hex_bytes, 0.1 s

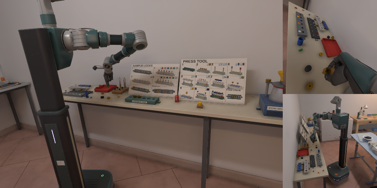R -307 355 1377, 1 100 0, -33 0 94, 6, tips 15 31 124, 16 59 126, 6 45 63, -10 42 56, -22 41 51. Base. Camera 457, -2 31 95, 100 8 0

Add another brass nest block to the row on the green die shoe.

7007017F37FC8028F5FFF800800800800800800800800800800800800800800800800800800
